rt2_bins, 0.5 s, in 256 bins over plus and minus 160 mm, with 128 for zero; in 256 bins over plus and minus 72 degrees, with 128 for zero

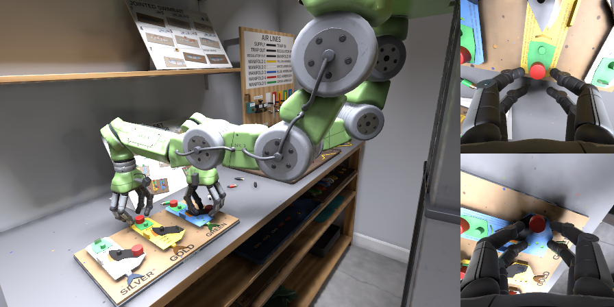R 465 114 47, 0 0 -100, -97 -24 0, 40, tips 19 -27 147, 18 29 146, -18 25 146, -18 -25 146. L 632 253 49, 0 0 -100, -7 100 0, 40, tips 18 28 147, 18 -28 146, -18 -25 146, -18 25 146. Base. Camera -24 632 439, 57 -77 -29, -81 -58 -6

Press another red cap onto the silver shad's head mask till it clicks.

0 142 98 159 128 128 124 176 128 128 128 128 128 128 128 129 128 128 127 128 109 98 156 128 128 135 175 128 128 128 128 128 128 128 127 128 128 129 128 128 128 128
